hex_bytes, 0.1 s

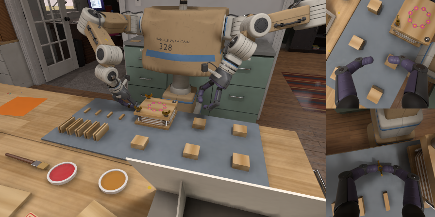R -157 463 814, 25 87 43, 87 0 -50, 9, tips 0 -14 130, 0 11 130. L 140 350 622, -48 87 -10, -22 0 98, 31, tips 0 24 130, 0 -23 130. Base. Camera 482, 0 50 87, 100 0 0

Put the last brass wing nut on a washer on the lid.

83B8257B17E47FD833F51800800800800800800800800800800800800C02800800800800800800800800800
